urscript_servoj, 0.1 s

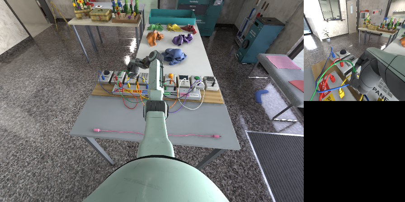R joints -5 54 52 44 -81 -12, 797 249 89, -29 51 -81, 86 52 2, 1, tips 22 41 129, 24 68 132, 8 55 75, -14 52 67. Torso joints 503. Base. Camera 106 8 678, 63 7 -77, 11 -99 0
servoj([-0.0813, 0.9346, 0.9061, 0.7756, -1.4093, -0.2067])
rq_move(252)
set_thumb([0.022, 0.041, 0.129])
set_index([0.024, 0.068, 0.132])
set_middle([0.008, 0.055, 0.075])
set_ring([-0.014, 0.052, 0.067])
set_torso([0.503])
set_base([0.000, 0.000, 0.0000])

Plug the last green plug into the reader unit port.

servoj([-0.0813, 0.9516, 0.9214, 0.7726, -1.4342, -0.1839])
rq_move(255)
set_thumb([0.023, 0.049, 0.126])
set_index([0.026, 0.059, 0.127])
set_ring([-0.014, 0.052, 0.068])
set_base([0.000, 0.000, 0.0002])
